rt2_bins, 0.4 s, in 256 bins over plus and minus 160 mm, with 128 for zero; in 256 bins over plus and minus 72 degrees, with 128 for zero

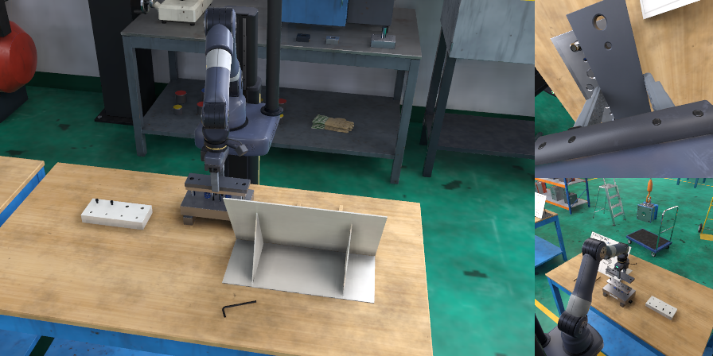R 571 100 983, -1 0 -100, 100 1 -1, 56. Base. Camera 1956 489 1969, -82 -14 -56, -18 98 2

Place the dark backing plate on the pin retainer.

0 129 111 128 128 128 128 149 128 128 128
